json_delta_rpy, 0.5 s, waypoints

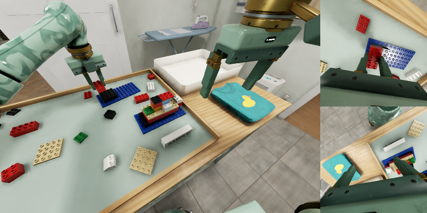R 381 -228 200, 0 0 -100, 0 100 0, 110. L 653 140 90, 0 0 -100, 45 -89 0, 30. Base. Head -14 46. Camera 219 -20 353, 67 -17 -72, -25 -97 0

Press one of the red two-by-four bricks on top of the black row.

{"right": {"position": {"x": 0.2, "y": 0.2, "z": -0.1}}, "left": {"position": {"x": -0.7, "y": -21.3, "z": -14.6}, "rotation": {"roll": -0.3, "pitch": -0.2, "yaw": -3.0}, "grip": 0.00}}
